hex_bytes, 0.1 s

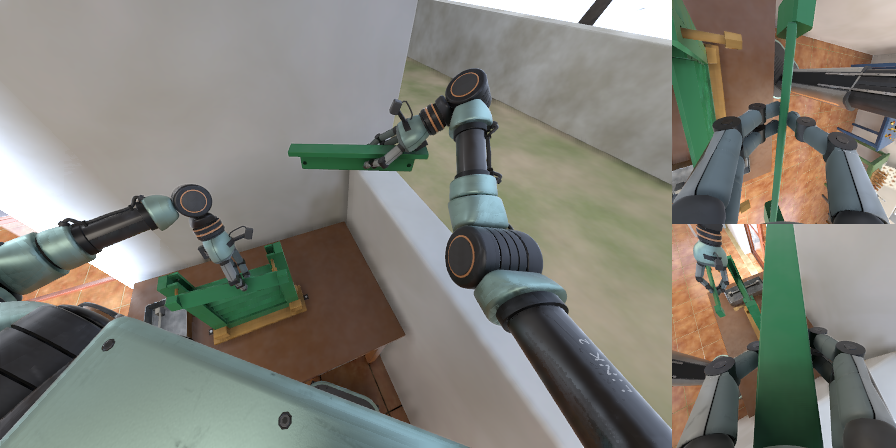R 84 331 488, -75 66 7, 8 -1 100, 14, tips 0 -15 145, 12 16 146, -12 16 146. L -238 537 251, 30 86 -40, 32 -49 -81, 2, tips 0 10 145, 12 -9 147, -12 -10 146. Base. Head 17 50. Camera 980, 0 77 64, 100 0 0

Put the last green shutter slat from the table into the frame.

800800800800800800FFF8008008008008008008008008007EF75471882582F7F0FFF800800800800800800800800800800800800800800
